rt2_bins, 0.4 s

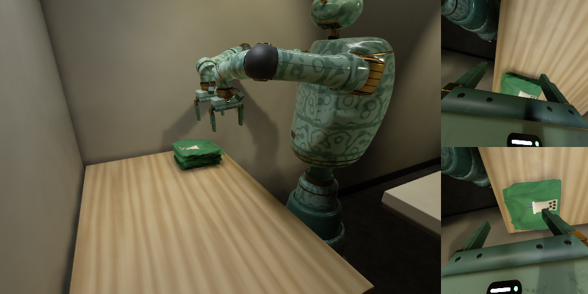R 513 -96 253, -7 -4 -100, 90 43 -9, 110. L 437 46 252, -8 -4 -100, 90 43 -9, 110. Base. Camera 446 970 560, 2 -92 -40, -100 -2 0

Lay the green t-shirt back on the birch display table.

0 126 130 124 128 126 109 8 126 133 125 129 125 130 23 128 128 128
